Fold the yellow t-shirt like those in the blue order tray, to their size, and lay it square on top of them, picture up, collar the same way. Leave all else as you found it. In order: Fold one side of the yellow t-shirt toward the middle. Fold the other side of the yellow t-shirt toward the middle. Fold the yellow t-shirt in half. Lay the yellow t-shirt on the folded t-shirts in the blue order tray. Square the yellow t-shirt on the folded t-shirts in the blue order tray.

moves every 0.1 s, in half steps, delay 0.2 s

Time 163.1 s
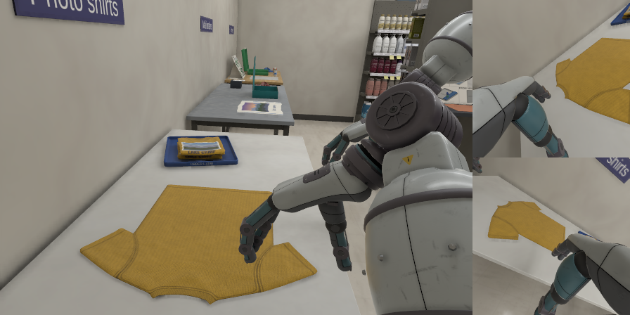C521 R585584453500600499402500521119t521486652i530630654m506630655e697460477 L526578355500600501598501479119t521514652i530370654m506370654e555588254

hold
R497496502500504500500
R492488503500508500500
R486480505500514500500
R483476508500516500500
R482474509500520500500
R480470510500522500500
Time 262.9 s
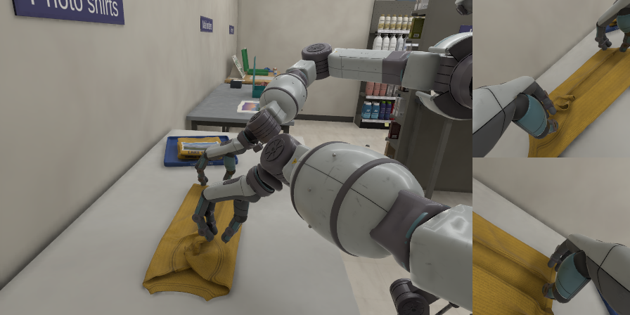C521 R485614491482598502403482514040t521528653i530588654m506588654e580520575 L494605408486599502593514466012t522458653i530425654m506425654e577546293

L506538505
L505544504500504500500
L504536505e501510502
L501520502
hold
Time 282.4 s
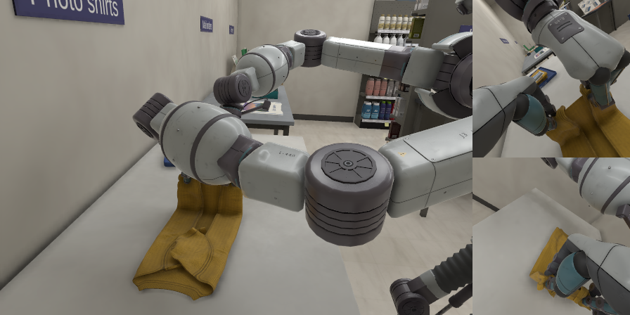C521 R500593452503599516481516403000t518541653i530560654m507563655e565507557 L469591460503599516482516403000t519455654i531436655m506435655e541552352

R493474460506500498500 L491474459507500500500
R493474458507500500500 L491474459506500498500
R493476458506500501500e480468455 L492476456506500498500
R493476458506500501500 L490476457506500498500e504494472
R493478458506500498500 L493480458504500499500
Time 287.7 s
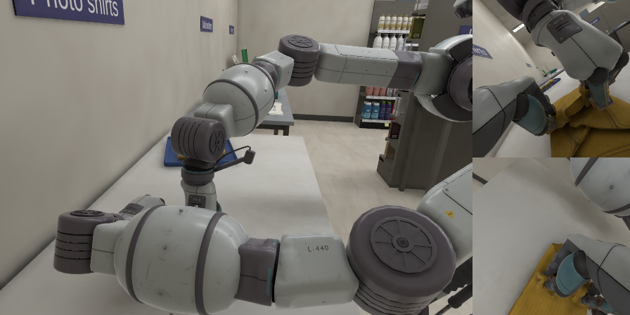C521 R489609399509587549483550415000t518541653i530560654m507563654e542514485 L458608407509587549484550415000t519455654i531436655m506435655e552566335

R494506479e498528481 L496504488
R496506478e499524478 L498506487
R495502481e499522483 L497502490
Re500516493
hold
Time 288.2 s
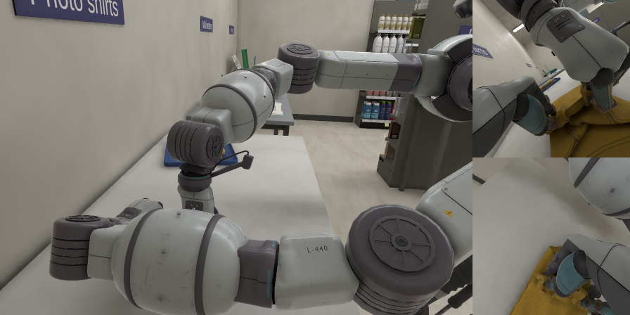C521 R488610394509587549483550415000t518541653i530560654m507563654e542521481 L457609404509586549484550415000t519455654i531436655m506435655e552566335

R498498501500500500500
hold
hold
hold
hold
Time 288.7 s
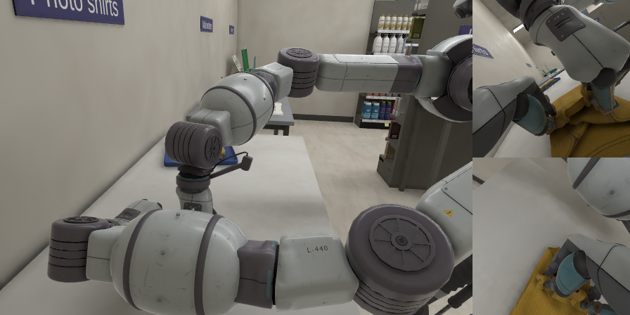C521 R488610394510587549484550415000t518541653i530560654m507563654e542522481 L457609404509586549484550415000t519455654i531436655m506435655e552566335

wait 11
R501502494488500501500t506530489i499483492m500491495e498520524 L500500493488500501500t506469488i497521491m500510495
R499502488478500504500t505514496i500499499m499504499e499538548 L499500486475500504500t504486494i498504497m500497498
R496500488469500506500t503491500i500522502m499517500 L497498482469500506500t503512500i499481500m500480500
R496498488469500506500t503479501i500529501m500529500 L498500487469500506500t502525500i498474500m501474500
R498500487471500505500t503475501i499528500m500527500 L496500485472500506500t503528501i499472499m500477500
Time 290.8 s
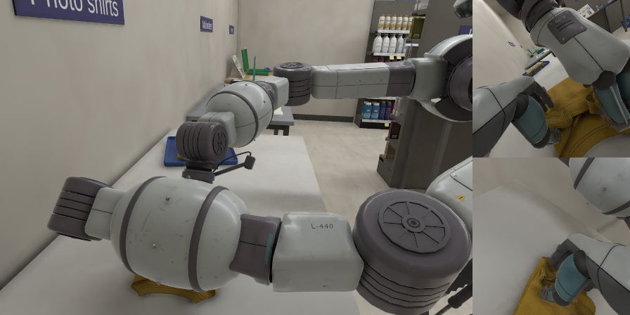C521 R486611386503599515482516403054t521521653i530595654m506595654e543535499 L456610396503599515482516403054t521479654i530405655m506405655e551557330

R498502484481500505500 L497500482482502503500
R498504484482500503500e505520516 L497502482484500502500
R496502485484500502500 L495502481484500502500
R496502485487500502500 L498500484487500502500e498480494
R498502484490500503500 L498500484490500503500
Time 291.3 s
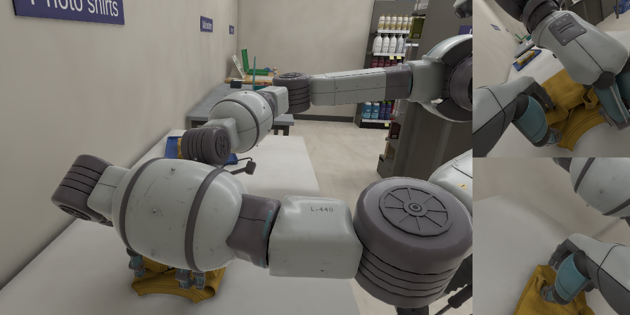C521 R485611382500600499482499402052t521521653i530594654m506594654e545541504 L455610391500600499482499402053t521479654i530405655m506405655e550553329

R496500485491500502500 L498500481491500502500
R497502482 L497502482
R497502482496500501500 L497502482496500501500
R498502481496500501500 L497502482496500501500
R498502484496500501500 L497500482496500501500
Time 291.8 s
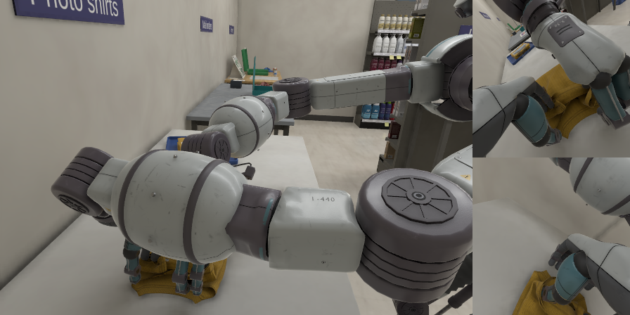C521 R484612378499600493482493402052t521521653i530594654m506594654e545544503 L454610387499600493481493402053t521479654i530405655m506405655e550550328

R498500484 L497500482
R496500485498500501500 L497500482497500500500
R496500485497500502500 L497502482496500501500
R497500482 L495500484
R498500484497500500500 L497500482
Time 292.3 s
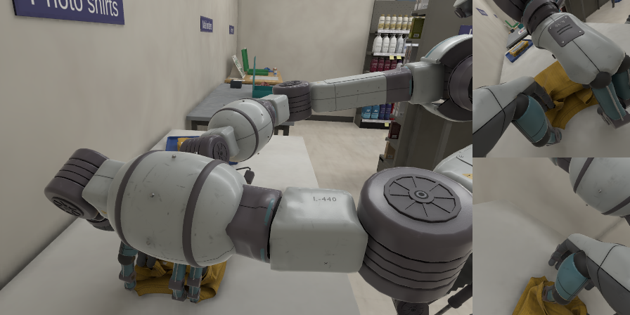C521 R484612374498599490482490402052t521522653i530594654m506594654e545546500 L453610382498599489482489402053t521479654i530405655m506405655e550550328

R498500481 L497500482
R496502485 L497502482
R496500485 L498502484
R498500491
R501500494498500501500 L499500496497500500500
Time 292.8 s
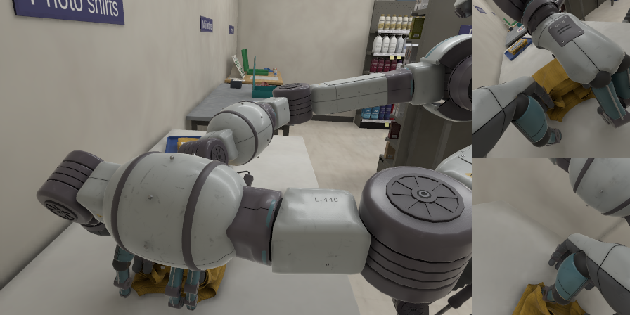C521 R483612370498599489482489402052t521522653i530594654m506594654e545547497 L452611377498599489482489402053t521479654i530405655m506405655e550549327

R500500500
hold
L501500502
hold
hold
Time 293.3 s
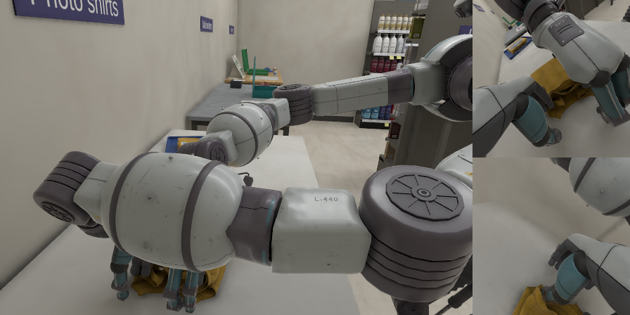C521 R483612369498599488482488402052t521522653i530594654m506594654e545548496 L452611377498599488482487403053t521479654i530405655m506405655e550549327

hold
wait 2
R500498500 L499498498t500499500m500501500
R498488491t500504500i500497500m500496500 L497488490501500502500t500496500i500504500m500504500
R498476484i500498500m500499500e495480486 L497476482i500502500m500502500
R498468484t501513498i500492499m500496499 L498468484t501488498i500507499m500504499
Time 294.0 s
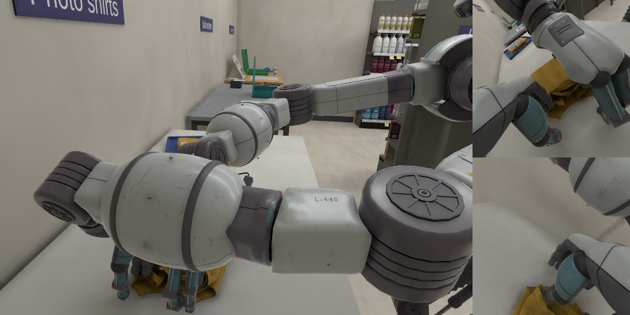C521 R483612369498599488482488402052t521522653i530594654m506594654e545547496 L452610377498599488482487403052t521478654i530406655m506406655e550549327

R498466494t500501500i500498500m500498500 L498466491t500498500i500502500m500502500
R499458506500502500500t500505500i500496500m500497500 L500458507t500495499i500504500m500503500e495476496
R502454519t499496501i500502501m500500501 L502454519t499504500i500499500m500500501
R505458534 L505456534i500499500
R508466544 L509466541
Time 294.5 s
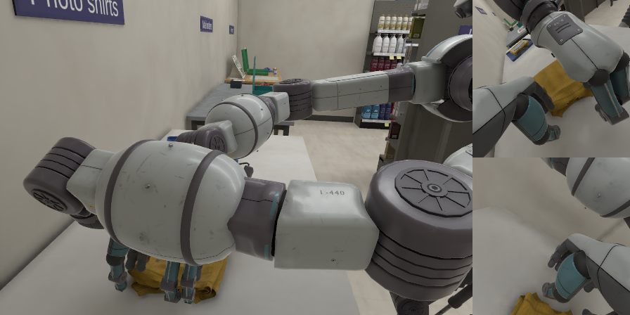C521 R482603367498599488481488403040t522529653i529588654m506590654e544541497 L452602375497599488482488402039t522471653i530411654m506411655e550544325

R510480550t500498500e504486555 L509480551m500500499
R510494556e506492554 L510494556
R511502567e510500563 L512504566
R513502576e513502570 L511502574
R514502585e518502579 L514502585
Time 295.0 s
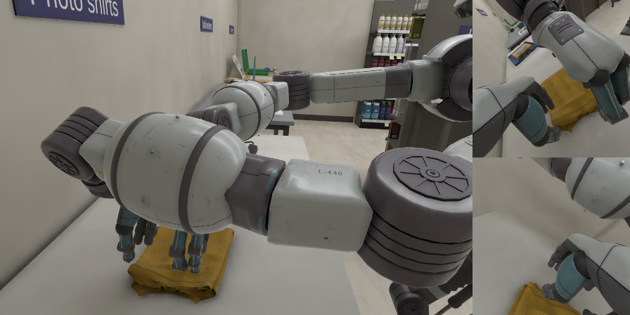C521 R485597379497599488481488403044t521526653i529590655m506591655e545538510 L454596387497599488482488402043t521474653i530410654m506410654e549544327

R516502591e522502581 L516502591
R514502595499498498500e526502583 L516502591
R516504593 L516504591
R515506589502498499500 L517504588e487506532
R514506585 L513504583503498500500e487502530
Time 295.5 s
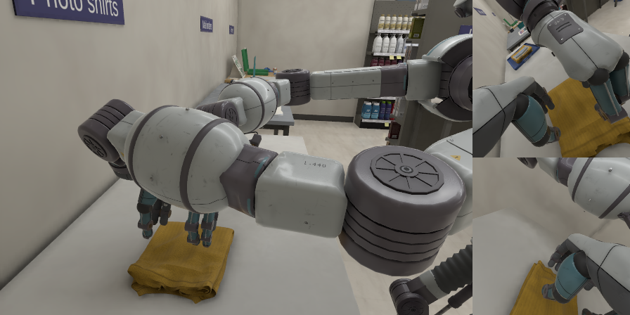C521 R488598401497599487482487403044t521526653i529590655m506591655e551539532 L458596408498599488482487402043t521474653i530410654m506410654e545546334

R512504579 L514502575
R512506569500498497500 L512506566
R508504554 L510506553500500500500
R507508542e519502531 L506508541
R506512531e513498523 L505510529500498500500
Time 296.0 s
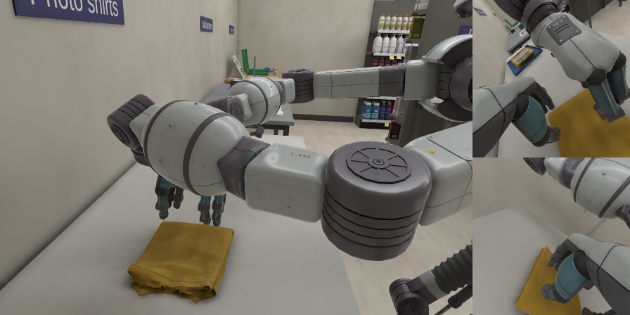C521 R492599421498599488483488402044t521526653i529590655m506591655e559541547 L462597428498599488482488402043t521474653i530410654m506410654e543547342

R503514520500498500500 L503512520
R504520515 L502518513
R502522513500498500500 L501522512501498502500
R503526510 L502528509
R500526507500498500500 L502526506500498500500
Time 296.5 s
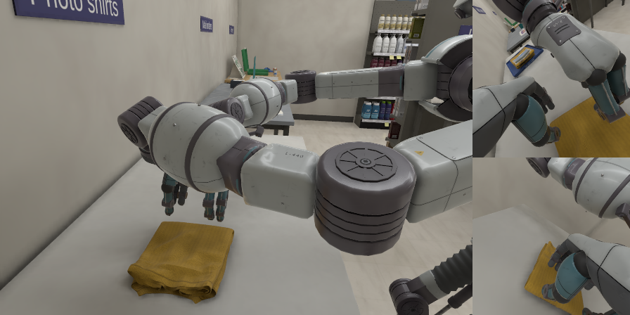C521 R493602427498599488484488402044t521526653i529590655m506591655e562543551 L463601434498599488484488402043t521474653i530410654m506410654e542549345

R500516503 L502516503
L501506502
hold
hold
hold
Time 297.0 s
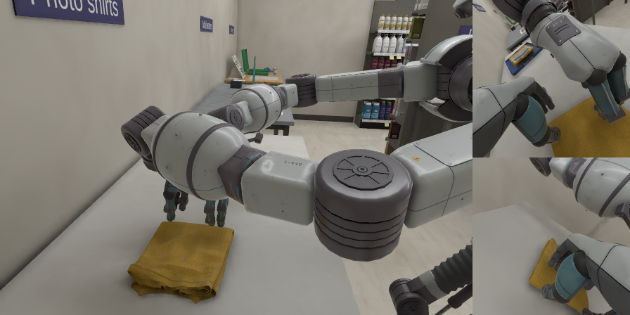C521 R493606429498599488485488402044t521526653i529590655m506591655e562545551 L463605435498599488485488402043t521474653i530410654m506410654e542551345

R499508498 L500508500
R500516497 L499516498
R500524497 L499524498e501504502
R499526496 L499524498
R499528496 L500526500
R500530497 L500530500
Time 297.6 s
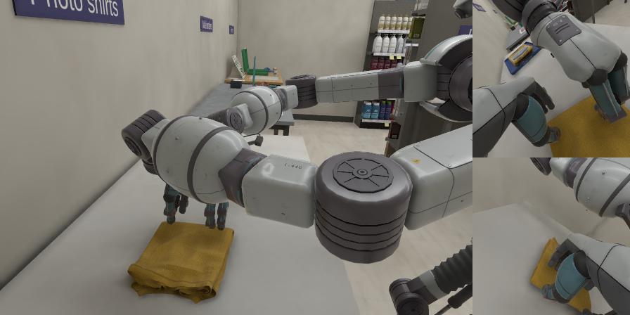C521 R493610428498599488485488402044t521526653i529590655m506591655e562547550 L463608435498599488485488402043t521474653i530410654m506410654e543552346

R499526498 L499526498
R499518498e500504497 L499520498498500501500
R499510498e499498498
hold
hold
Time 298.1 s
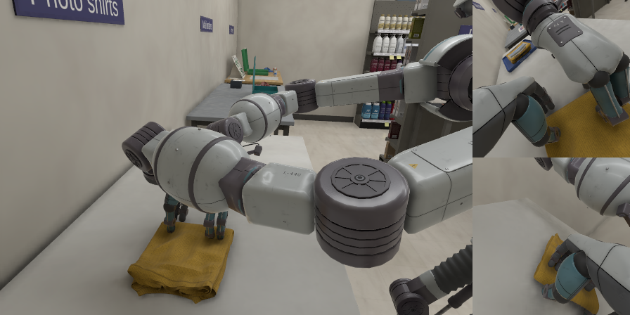C521 R493616428498599488485488402044t521526653i529590655m506591655e562549549 L463614434497599488485487402043t521474653i530410654m506410654e543554346

L500500500
R500500500
R500502500 L500502500
R500504500 L500504500
R500506500 L499506498
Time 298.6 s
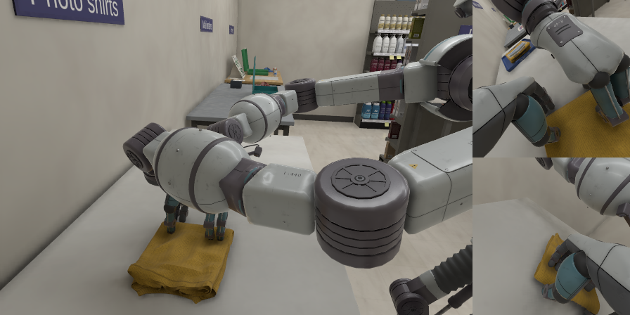C521 R493616428498599488485488402044t521526653i529590655m506591655e562549549 L463614434497599487485487402043t521474653i530410654m506410654e543554346

R499508498 L499508498
R499508498 L499508498
R500508497 L502508499
R500506500 L502508499
L499508498
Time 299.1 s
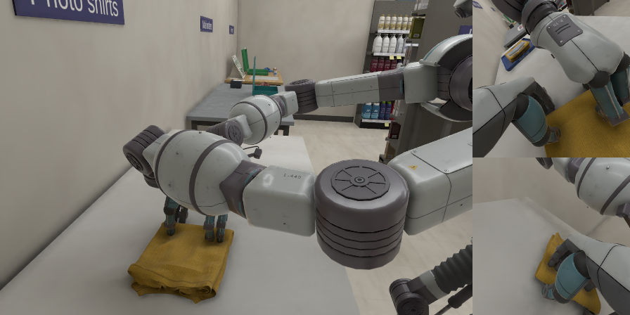C521 R493617427498599488485487402044t521526653i529590655m506590654e562550549 L463616434497599488485487402043t521474653i530410654m506410654e543555346

R500508500 L499508498t500500501
R500508500500500500500i501500499
hold
L499510498
Lt500501500i500499501
hold
Ri500500501 Li500498501
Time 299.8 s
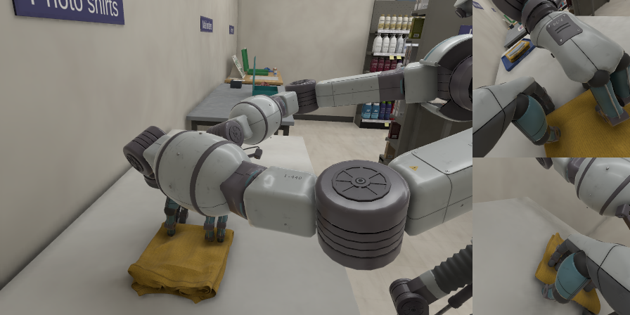C521 R493617427497599488485487402044t521526653i530590654m506590654e562550549 L463616434497599488485488402043t521474654i530411654m506410654e543555346

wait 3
R499508498t500503500i500497500m500497500 L499510496t500496499i500502500m500502500
R499508496t500505500i500494500m500495500 L498510494500500500500t500494500i500505500m500504501
R498508494m500495500 L498510491
R498508494t500504500i500494500m500495500 L497508490t500496500i500505500m500505500
R498508494t500504500i500494500m500495500 L498508491t500495500i500505500m500506500
R499508496497500500500t500504500i500494500m500495500 L497508492t500495500i500505500m500506500
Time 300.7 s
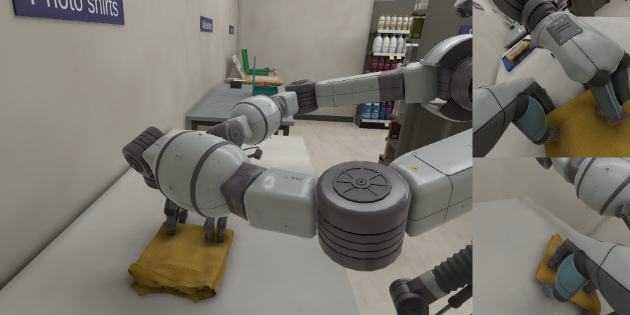C521 R493617426497599487485487402035t521530653i530585655m506586654e562551548 L463616433497599489485488402035t521470653i530415655m506414655e544556346

R499508496t500504500i500493499m500495500 L497508492497500500500i500505500m500505500
R499508496496500501500t500504500i500493499m500496500 L497508492t500496500i500505500m500506500
R500510493t500504500i500494500m500496500 L498508494496500501500t500496500i500506500m500506500
R498510494496500501500t500504500i500495500m500496500 L500508493496500501500t500496500i500506500m500506500
R498508494496500501500t500505500i500495500m500496501 L500508493494500499500t500496500i500506500m500506500
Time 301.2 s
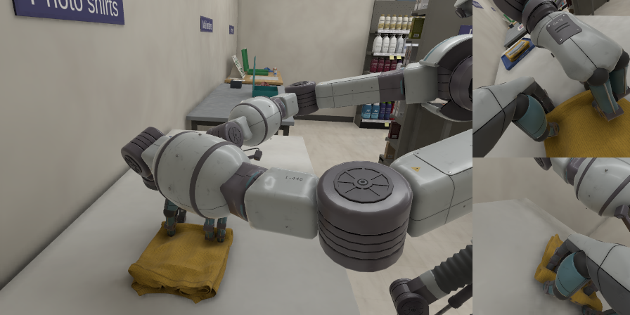C521 R493617425497599484485484402023t521534653i530577655m506579654e562552548 L462616432497599487485487402021t522463653i530422655m506422655e544555345

R498508494494500499500t500505500i500494500m500496501 L498508491494500499500t500495500i500506500m500506500
R498510494493500500500t500506500i500494500m500495501 L497508492493500500500t500495500i500507500m500506500
R498510494493500500500t500507500i500493500m500494500 L497508492493500500500t500494500i500508499m500507499
R499510496494500499500t500507499i500492499m500494499 L497508492494500502500t500498499i500509499m500507499
R499510496t501502499i500491499m500494499 Li500504499m500507499
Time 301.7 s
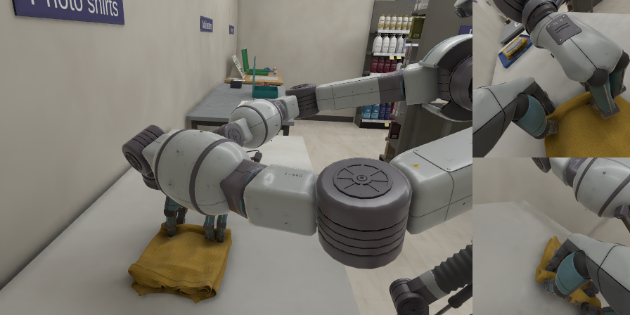C521 R492617423496598480485479403013t521538654i530571656m506573655e564555548 L462616430496598482485482403011t521460654i530428656m506430656e543554346

Ri500495499m500494500 Lm500507499
R500508497500500500500t501502499i499497498 Lt501491498i500506498m500502498
Rm500494499 Lt502479494i499513495m500505496
Ri500499499 Lt503469490i499520492m501508495
Rt502515497i500490497m500495498 L499508498t504465487i499522490m501510494
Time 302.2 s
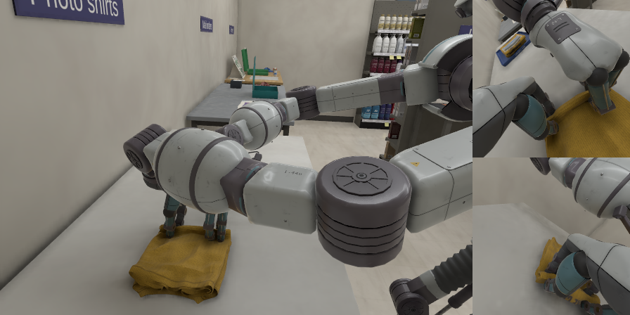C521 R492617422495597478485477404009t520536654i530564655m506567656e564556548 L462616430496598480485480403007t521461654i530433655m506435655e543553346

Rt503526492i499483493m501492495 Lm501510495
Rt505536487i498477490m501489494
Rt505535487m501489494
hold
Ri498479490
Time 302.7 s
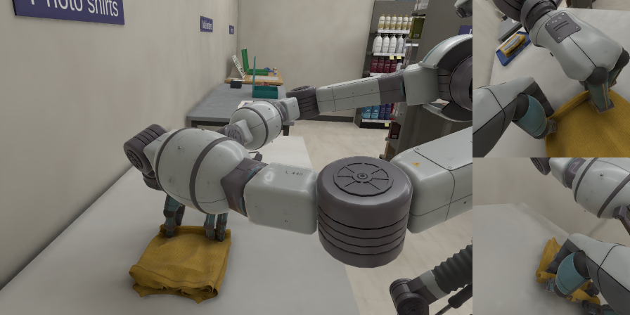C521 R492617422495597478485477404004t520539653i530562655m505565654e564556548 L462616429496598480485480403004t519459653i525434654m506435654e543553345

hold
Rm501489495
hold
R498510501
hold
hold
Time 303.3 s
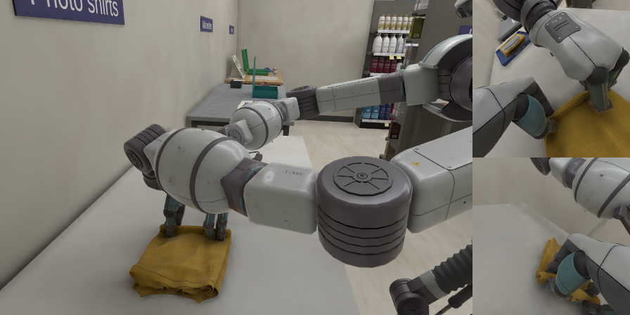C521 R492617423495597478485477404003t519540653i530562655m505565655e564556548 L462616429496598480485480403004t519459653i525434654m506435654e543553345

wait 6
R498504501 L497502500
R497500500502500499500 L497496500500500497500
R499492498503500498500 L499490498503500498500
R498486497 L499484498
R499478496504498499500 L499476496
R501474494 L499468496503500498500
R501466494504500499500 L498464494504500499500
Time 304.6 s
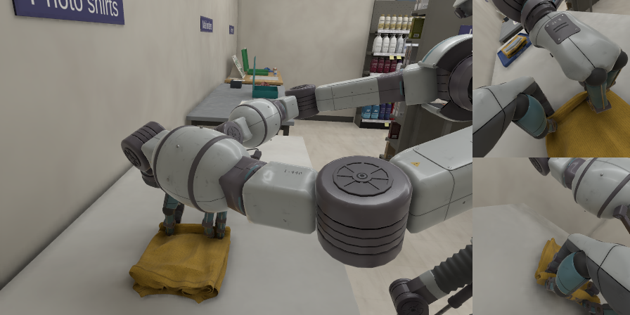C521 R492614422496598480485479403003t519540653i530562655m505564655e563554547 L462613429497598481485481403003t519458653i525434654m506435654e543552345

R498462494e489470496 L498462494504500499500
R497454492504500499500e486460495 L498456494504500499500
R500454493504500499500 L498452491
R500450493504500499500 L498450491504500499500
R500448493504500499500 L500448493504500499500e497478492
